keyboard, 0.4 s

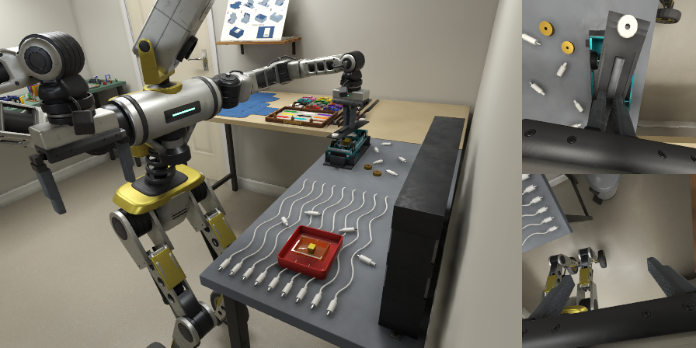R -289 252 483, 0 100 0, -63 0 -78, 110. L 281 387 1112, 1 100 0, -74 0 68, 11. Base. Camera 510, -3 45 89, 100 7 0

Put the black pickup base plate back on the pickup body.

L> d6 f6 w18 q10 x5
